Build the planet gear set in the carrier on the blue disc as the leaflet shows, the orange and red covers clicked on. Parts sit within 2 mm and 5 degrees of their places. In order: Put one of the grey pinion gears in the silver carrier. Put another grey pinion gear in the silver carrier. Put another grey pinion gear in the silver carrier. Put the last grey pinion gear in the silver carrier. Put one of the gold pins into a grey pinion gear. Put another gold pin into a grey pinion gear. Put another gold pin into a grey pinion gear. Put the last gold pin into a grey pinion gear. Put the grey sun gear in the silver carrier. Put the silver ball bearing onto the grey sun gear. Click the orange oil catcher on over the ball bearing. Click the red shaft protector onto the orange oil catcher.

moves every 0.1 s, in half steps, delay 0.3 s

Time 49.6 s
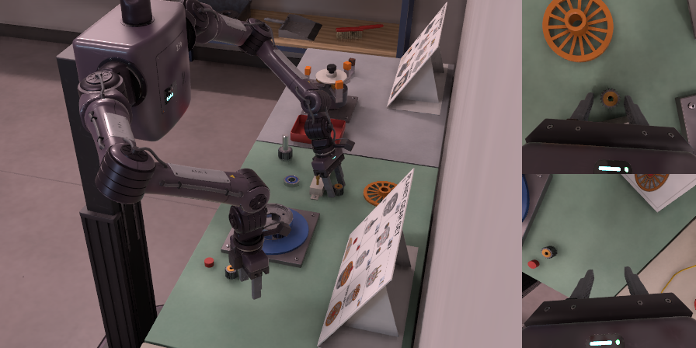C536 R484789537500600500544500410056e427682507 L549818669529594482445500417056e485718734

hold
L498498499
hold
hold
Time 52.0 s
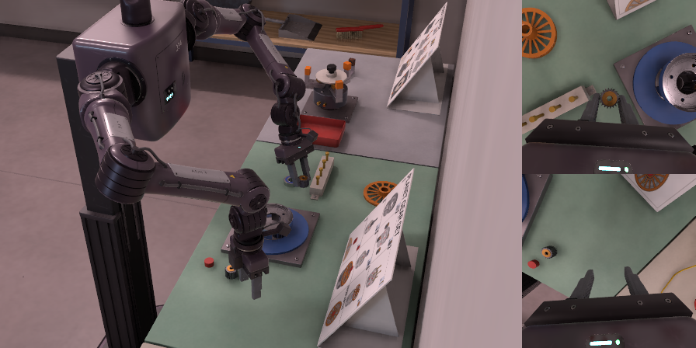C536 R484789537500600500544500410056e427682507 L515802655522594474422501437034e480711742

L407514462500518500500
L421520466500516500500
L453530477
L479536487500504500500
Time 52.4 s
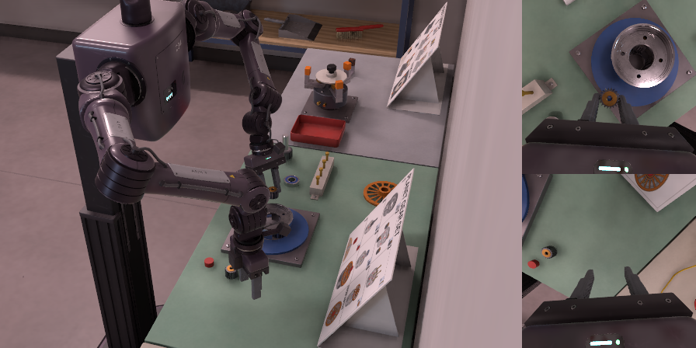C536 R484789537500600500544500410056e427682507 L493805645517594471414500449034e478716741

L495524496
L497506501
hold
hold
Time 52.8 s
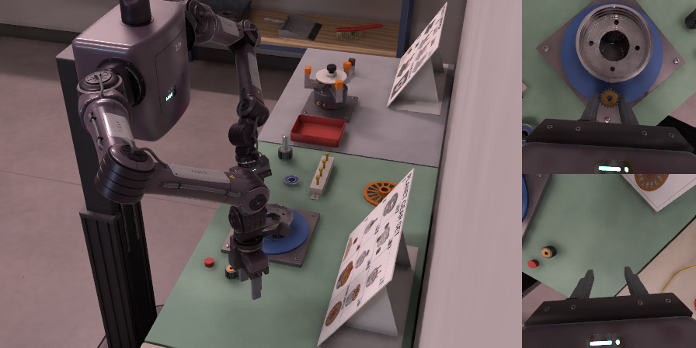C536 R484789537500600500544500410056e428682507 L487811642516594470412500453034e477722738

hold
hold
L499500502
hold
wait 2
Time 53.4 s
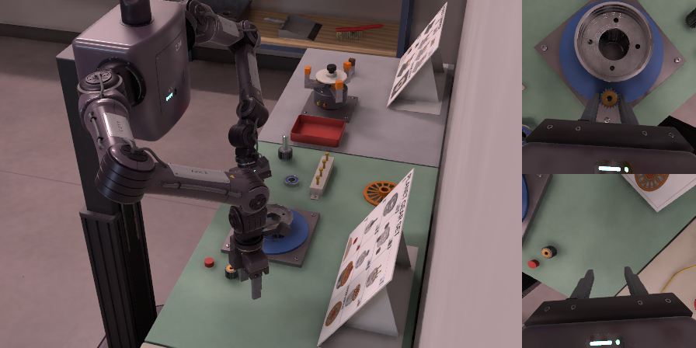C536 R484789537500600500544500410056e428682507 L487811642516594470412500453034e477721738

L500502494
L505508487
L509506482
L510500480
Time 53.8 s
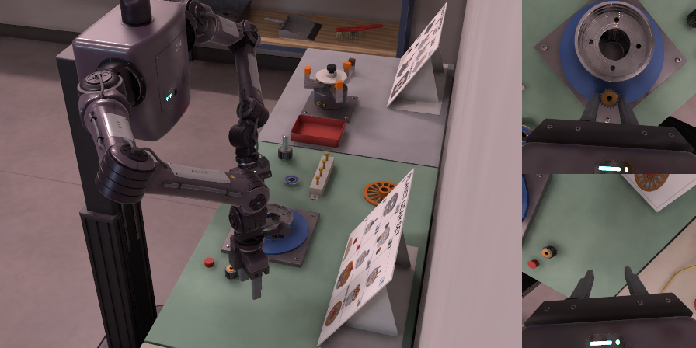C536 R484789537500600500544500410056e428682507 L487812641516594470412500453034e477722738

L508498480
L508500481500500500510
L506500490500500500508
hold
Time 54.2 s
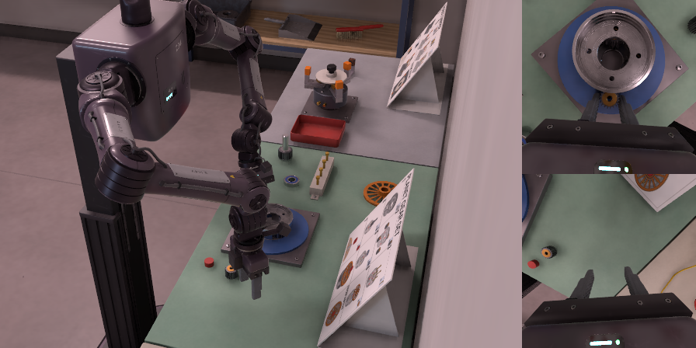C536 R484789537500600500544500410056e428682507 L490813637516594470412500453034e478725734

hold
hold
hold
hold
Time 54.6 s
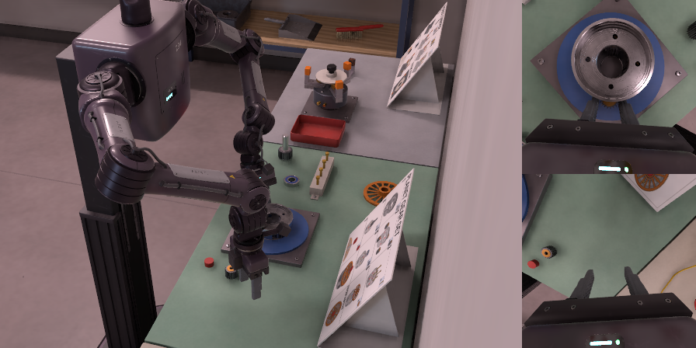C536 R484789537500600500544500410056e428682507 L491813635516594470412500453043e479726732

hold
L490498513
L486498524
L482500527
L486500524
L492500514
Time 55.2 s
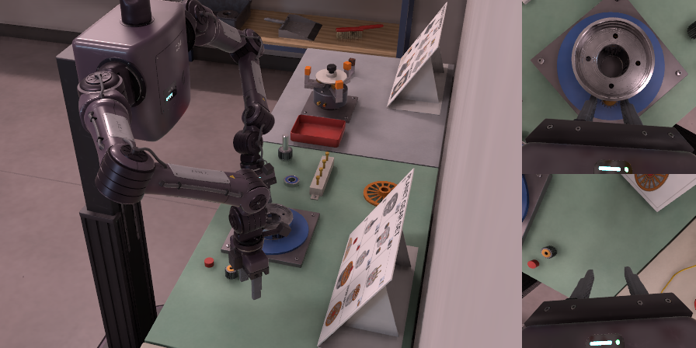C536 R484789537500600500544500410056e427682507 L490813637516594470412500453042e478724735

L496500505
hold
L499498502500500500460
L499498502500500500460
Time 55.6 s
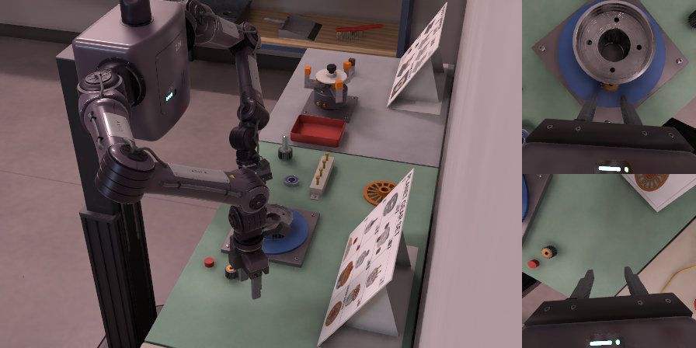C536 R484789537500600500544500410056e428682507 L487813641516594470412500453042e477722737

L497498501500500500460
L497500501
L499500502498500499472
hold
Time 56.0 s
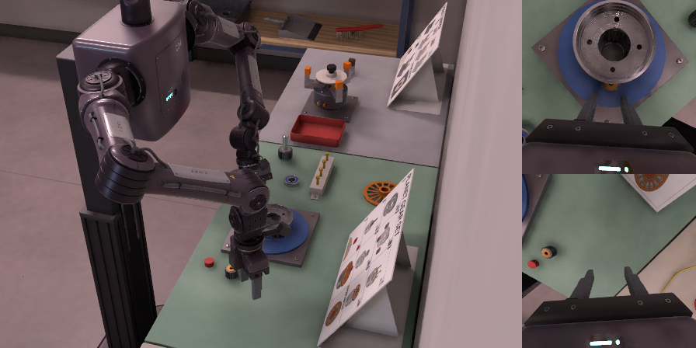C536 R484789537500600500544500410056e428682507 L487813641516594470412500453035e477722737

hold
hold
L498500499
L504500491
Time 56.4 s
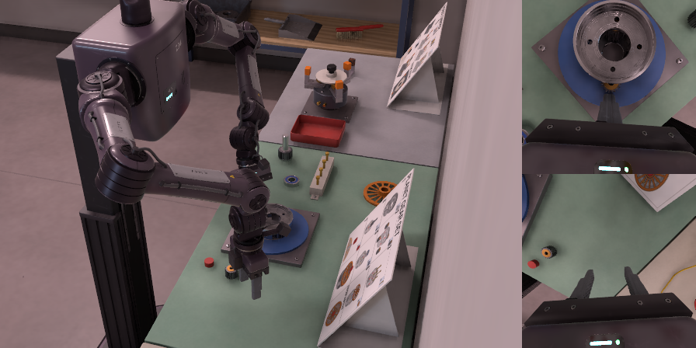C536 R484789537500600500544500410056e428682507 L488813641516594469412499453000e477722738

L509498482
L511498479
L509498478
L505500487
hold
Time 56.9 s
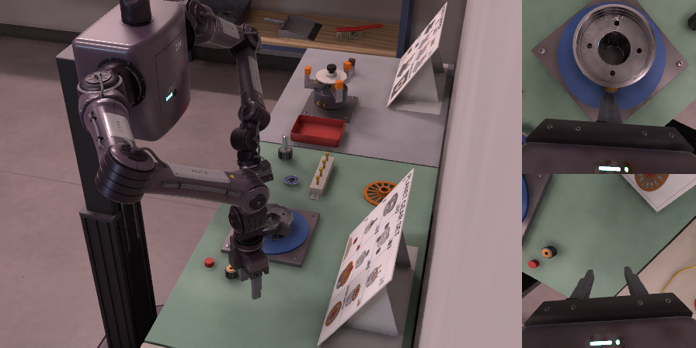C536 R484789537500600500544500410056e428682507 L489813639516594469412500453000e478724735

L497498501
hold
R496496498 L497496503
R492488482 L493484512
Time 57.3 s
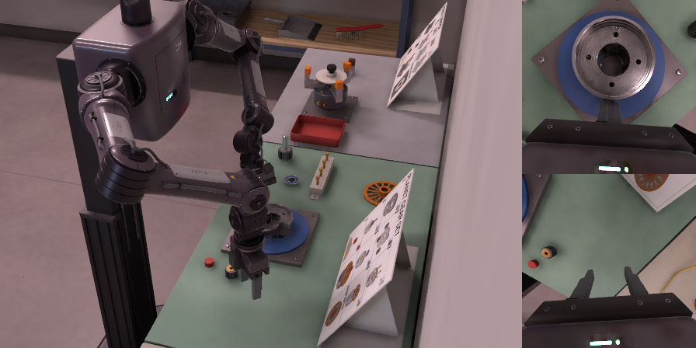C536 R484789537500600500544500410056e427682507 L490813636516594469412500453000e479725733

R485478462 L487464521501500498540
R477466439 L486438523501504498540
R469458423 L486422518500510500540
R469454416 L487434501502522501540
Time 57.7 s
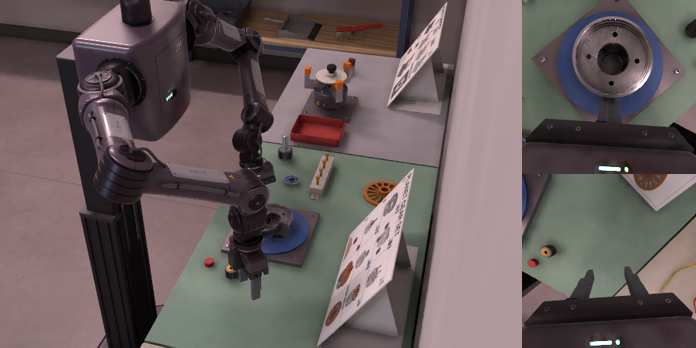C536 R483788534500600500544500410056e423681506 L489810638516594469412500453000e478723736

R471456417 L489458478502534501540
R478466433 L488484445500544500540
R484476455 L481504419500552500500
R491486479 L476512406502556501500
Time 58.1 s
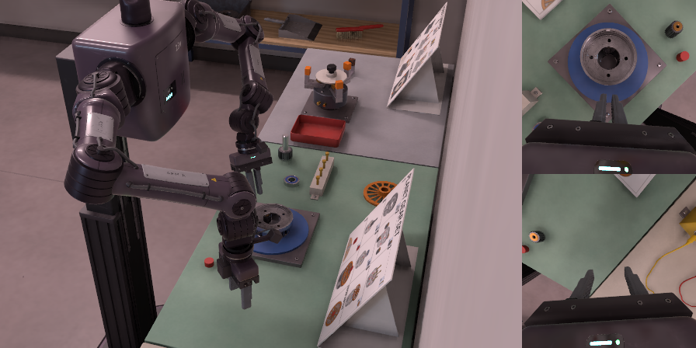C536 R477779517500600500544500410056e409680503 L486796639513594468407500464023e481719737

L474514401500560500500
L472514400500560500500
L474512401500560500500
L474510401500562500500
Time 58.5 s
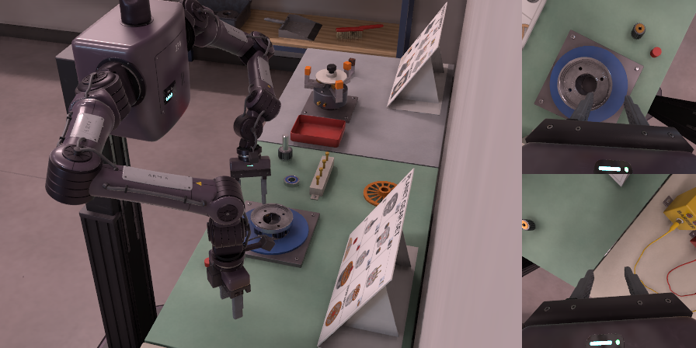C536 R474774509500600500544500410056e405680503 L483797621499594466400500504056e490729717

L475512403500560500500
L475512408500556500500
R499498502 L476512417499552502500e511478383
L483516441498536499500e510472413
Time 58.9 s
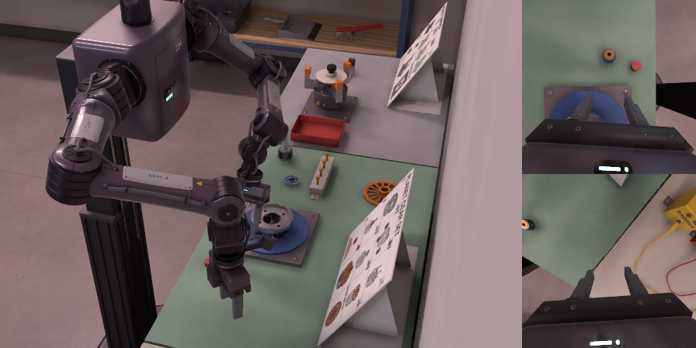C536 R474774509500600500544500410056e405679503 L477800598484594470413500549056e497732689

L492520467498516499500e502484449
L496514488
hold
L498500504500500500500
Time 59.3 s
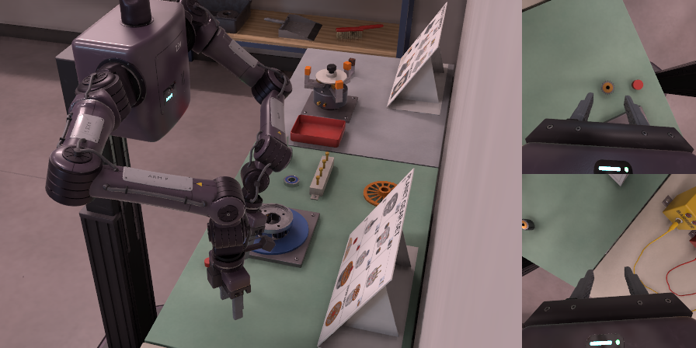C536 R474775508500600500544500410056e405679503 L473804582475594478433500575056e498728670

hold
hold
L494512500
L489528500
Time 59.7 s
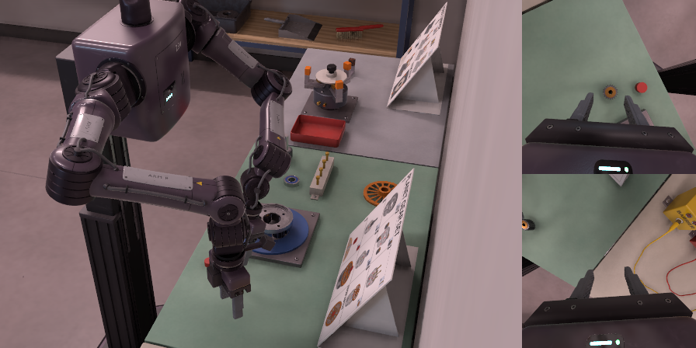C536 R474774509500600500544500410056e405679503 L473805581474594478434500575056e498728669

L491544501
L495550502
L497542503
L499528502
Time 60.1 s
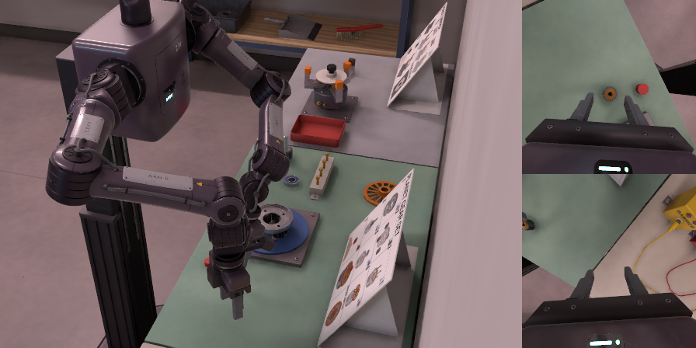C536 R474774508500600500544500410056e405679503 L471810580474594478434499575056e496730668

L499512502498500499500
hold
hold
L499498502500500500468
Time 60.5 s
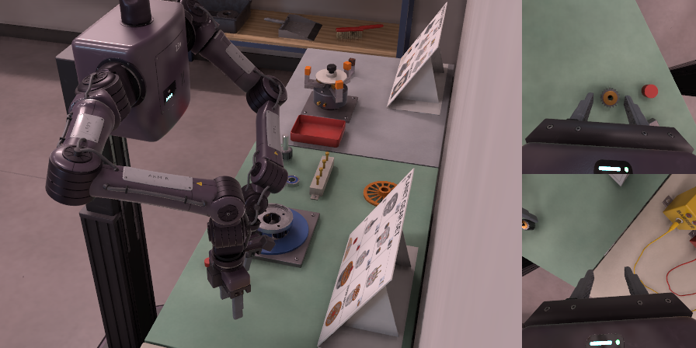C536 R474774508500600500544500410056e405679503 L471818580474594478434500575056e494732667

hold
hold
hold
hold
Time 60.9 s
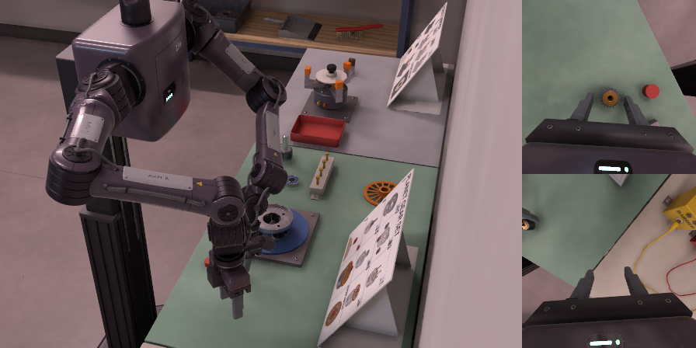C536 R474774509500600500544500410056e405679503 L471818580474594478434500575056e494732667

hold
hold
hold
hold
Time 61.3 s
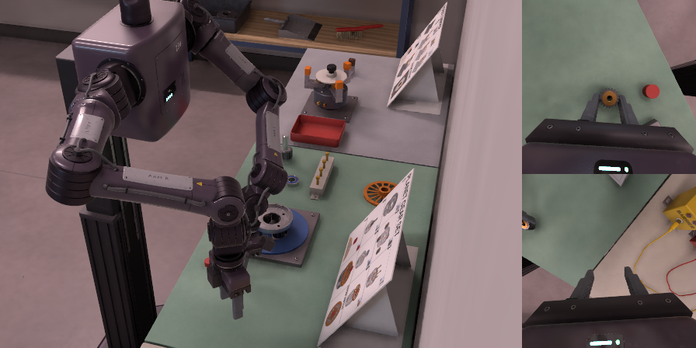C536 R474774508500600500544500410056e405679503 L471818580474594478434500575034e494732667

hold
L498498504
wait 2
L498476504
L498454504
L500438504500502500500
L506436511500504500500
L521450528500504500500
L538470546500506500500
